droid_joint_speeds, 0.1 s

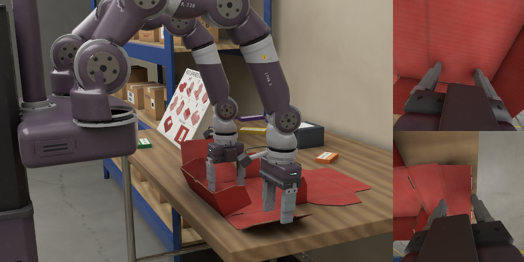R joints 9 34 52 72 6 24 -19, 426 -239 48, -4 5 -100, 7 -100 -5, 61. L joints -16 50 36 76 0 19 -74, 443 76 15, 0 0 -100, -100 1 0, 81. Torso joints 779. Base. Camera -133 -1180 494, 35 91 -23, 93 -37 -3

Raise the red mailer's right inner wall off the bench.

[-0.21, -0.23, -0.03, 0.16, 0.00, 0.09, 0.21, 0.36, 0.00, 0.00, 0.00, 0.00, 0.00, 0.00, 0.00, 0.14, 0.000, 0.000, 0.000, 0.00]
